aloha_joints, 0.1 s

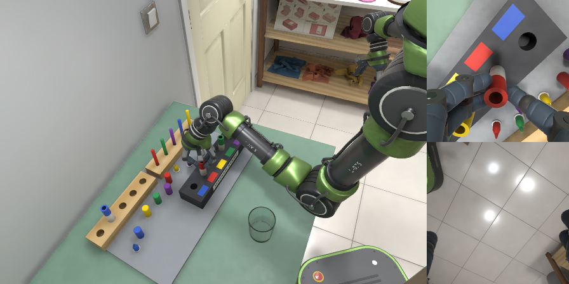R joints -3 55 20 2 -115 3, 660 -186 82, 0 0 -100, 100 0 0, 126, tips 0 -75 146, 12 74 147, -12 74 147. L joints 39 7 105 -27 -83 -139, 414 548 117, 0 -2 -100, 11 99 -2, 14, tips 0 16 145, 12 -14 147, -12 -15 146. Torso joints 675. Base. Camera -204 572 935, 64 -8 -76, -20 -98 -8
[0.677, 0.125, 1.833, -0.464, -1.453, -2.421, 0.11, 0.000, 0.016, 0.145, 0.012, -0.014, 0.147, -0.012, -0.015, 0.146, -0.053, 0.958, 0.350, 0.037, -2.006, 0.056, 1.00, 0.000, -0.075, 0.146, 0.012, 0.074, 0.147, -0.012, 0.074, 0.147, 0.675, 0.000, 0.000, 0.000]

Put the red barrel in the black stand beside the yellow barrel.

[0.676, 0.122, 1.824, -0.464, -1.441, -2.414, 0.13, 0.000, 0.018, 0.145, 0.012, -0.016, 0.147, -0.012, -0.018, 0.146, -0.053, 0.958, 0.351, 0.037, -2.006, 0.056, 1.00, 0.000, -0.075, 0.146, 0.012, 0.074, 0.147, -0.012, 0.074, 0.147, 0.675, 0.000, 0.000, 0.000]
